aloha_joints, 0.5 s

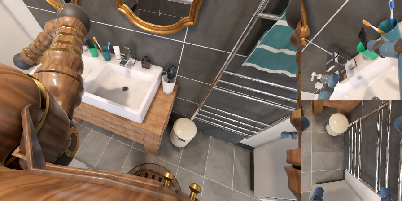R joints -14 109 100 126 92 101 109, 520 -449 443, 35 40 -85, 77 -63 2, 195, tips 0 -110 179, 109 0 179, 0 109 179, -109 0 179. L joints 26 92 120 90 -29 -100 -35, 628 825 376, 95 3 -30, 4 -100 2, 84, tips 0 52 179, 144 0 160, 0 -52 179, -146 0 157. Torso joints 505. Camera 102 28 926, 50 20 -84, 37 -93 0
[0.460, 1.610, 2.100, 1.566, -0.510, -1.744, -0.608, 0.43, 0.000, 0.052, 0.179, 0.144, 0.000, 0.160, 0.000, -0.052, 0.179, -0.146, 0.000, 0.157, -0.241, 1.899, 1.748, 2.198, 1.609, 1.765, 1.904, 1.00, 0.000, -0.110, 0.179, 0.109, 0.000, 0.179, 0.000, 0.109, 0.179, -0.109, 0.000, 0.179, 0.505]

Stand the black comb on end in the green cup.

done
